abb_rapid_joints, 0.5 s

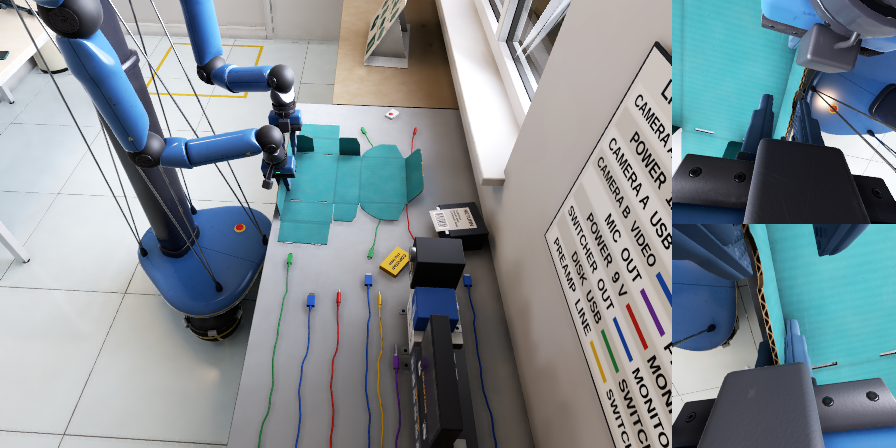R joints -28 0 97 10 -88 -77, 400 0 757, 4 22 -97, 96 25 9, 7. L joints -19 -7 118 9 -102 -51, 386 75 839, 10 -19 -98, -95 -31 -4, 23. Torso joints 676. Base. Camera 860 -898 1720, -20 63 -75, 95 32 1
T_ROB_R: MoveAbsJ [-28.0,-0.4,96.5,10.4,-88.1,-76.8], vmax, fine, tool0;
T_ROB_R: g_MoveTo 7.0;
T_ROB_L: MoveAbsJ [-19.0,-7.1,118.5,8.6,-102.1,-50.7], vmax, fine, tool0;
T_ROB_L: g_MoveTo 23.3;
Set_torso [676.1];
Set_base [0.0,0.0,0.0];

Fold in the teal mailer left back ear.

T_ROB_R: MoveAbsJ [-27.6,-0.3,95.6,11.1,-87.7,-77.6], vmax, fine, tool0;
T_ROB_R: g_MoveTo 0.0;
T_ROB_L: MoveAbsJ [-20.1,-9.1,106.1,8.2,-87.9,-55.5], vmax, fine, tool0;
T_ROB_L: g_MoveTo 17.4;
Set_base [0.1,0.0,0.0];
